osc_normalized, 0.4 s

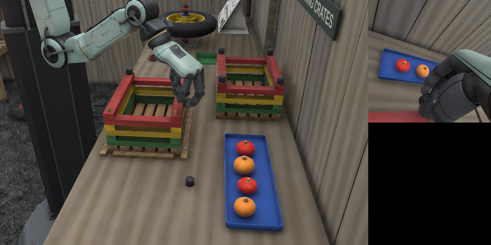R 456 312 1026, 0 1 -100, 85 52 1, 15, tips 19 37 149, 31 72 150, 8 72 150, -13 51 68. Base. Camera 1262 -60 1483, -78 35 -52, 41 91 0

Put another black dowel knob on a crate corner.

[0.048, -0.227, 0.024, 0.000, 0.000, 0.000, 1.00, 0.000, -0.003, 0.001, 0.000, 0.000, 0.000, 0.000, 0.000, 0.000, 0.000, 0.000, 0.000, 0.000, 0.000, 0.000]
